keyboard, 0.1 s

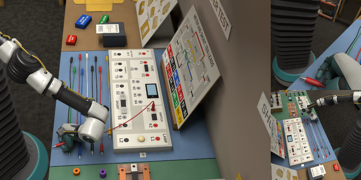R -246 1135 858, -40 90 -15, -39 -2 92, 8, tips 18 31 106, 18 64 108, 6 43 74, -10 40 66, -21 39 59. Base. Camera 1131, 2 69 72, 100 -3 0

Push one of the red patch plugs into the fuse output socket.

> x4 thumb 0 4 0 index 0 -5 1
